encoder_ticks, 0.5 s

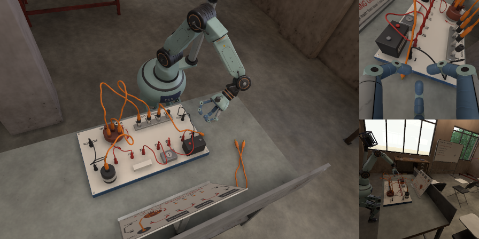R joints -23 13 108 -55 77 -120, 424 -21 116, 10 -77 -63, -98 4 -21, 32, tips 0 -24 132, 21 12 132, -21 12 133. Torso joints 128. Base. Camera 1004 -530 1047, -52 33 -79, 43 90 10
1783,2198,3281,1422,2922,681,32,0,-24,132,21,12,132,-21,12,133,128,0,0,2048

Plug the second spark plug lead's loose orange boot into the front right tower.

1814,2275,3182,1497,2875,426,33,0,-23,132,21,12,132,-21,12,133,128,0,0,2048
